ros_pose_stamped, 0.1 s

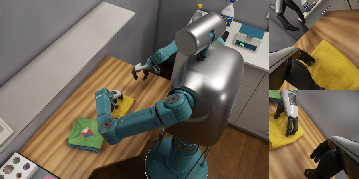R 397 -97 103, 0 0 -100, 96 26 0, 29, tips 15 25 124, 21 69 125, 4 69 125. L 451 96 22, 0 -2 -100, -1 100 -2, 88, tips 15 5 125, 21 -98 126, 4 -98 126. Base. Camera -48 888 1272, 28 -58 -76, -88 -48 4
right_pose: {position: {x: 0.3966, y: -0.0968, z: 0.1032}, orientation: {x: 0.606, y: 0.795, z: -0.002, w: 0.000}}
right_gripper: {position: 0.0294}
right_thumb: {thumb_x: 0.0146, thumb_y: 0.0247, thumb_z: 0.1242}
right_index: {index_x: 0.0207, index_y: 0.0692, index_z: 0.1251}
right_middle: {middle_x: 0.0041, middle_y: 0.0692, middle_z: 0.1249}
left_pose: {position: {x: 0.4513, y: 0.0961, z: 0.0219}, orientation: {x: -0.003, y: 1.000, z: -0.010, w: 0.000}}
left_gripper: {position: 0.0884}
left_thumb: {thumb_x: 0.0151, thumb_y: 0.0050, thumb_z: 0.1249}
left_index: {index_x: 0.0214, index_y: -0.0983, index_z: 0.1256}
left_middle: {middle_x: 0.0037, middle_y: -0.0985, middle_z: 0.1256}
base: {forward: 0.0000, left: 0.0000, turn_left: 0.000}

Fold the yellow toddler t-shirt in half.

right_pose: {position: {x: 0.3966, y: -0.0968, z: 0.1032}, orientation: {x: 0.605, y: 0.796, z: -0.003, w: 0.001}}
right_gripper: {position: 0.0295}
right_thumb: {thumb_x: 0.0148, thumb_y: 0.0245, thumb_z: 0.1242}
left_pose: {position: {x: 0.4513, y: 0.0962, z: 0.0212}, orientation: {x: -0.003, y: 1.000, z: -0.009, w: 0.000}}
left_gripper: {position: 0.0756}
left_thumb: {thumb_x: 0.0151, thumb_y: -0.0040, thumb_z: 0.1259}
left_index: {index_x: 0.0204, index_y: -0.0913, index_z: 0.1266}
left_middle: {middle_x: 0.0037, middle_y: -0.0955, middle_z: 0.1256}
